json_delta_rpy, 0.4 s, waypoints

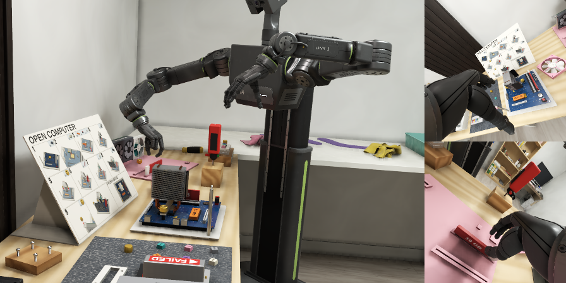R 414 -229 87, 0 0 -100, -44 90 0, 24, tips 13 21 105, 20 57 106, 5 58 106, -8 33 55, -18 33 50. L 494 294 351, 0 0 -100, -87 50 0, 81, tips 13 10 103, 18 -89 104, 3 -90 105, -11 -90 102, -24 -88 86. Base. Camera 1488 1208 513, -68 -71 -20, -73 68 6

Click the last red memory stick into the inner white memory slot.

{"right": {"position": {"x": -5.1, "y": -2.0, "z": -37.6}, "rotation": {"roll": -0.3, "pitch": -0.2, "yaw": 0.5}, "thumb": {"thumb_x": 0.5, "thumb_y": 0.6, "thumb_z": 0.2}, "index": {"index_x": -0.3, "index_y": -0.1, "index_z": 0.0}, "middle": {"middle_x": 0.0, "middle_y": 0.2, "middle_z": 0.1}, "ring": {"ring_x": 0.0, "ring_y": 0.0, "ring_z": 0.1}, "little": {"little_x": 0.1, "little_y": 0.0, "little_z": 0.0}}, "left": {"position": {"x": -0.1, "y": 0.1, "z": -0.1}}, "base": {"forward": 0.0, "left": 0.3, "turn_left": 0.0}}
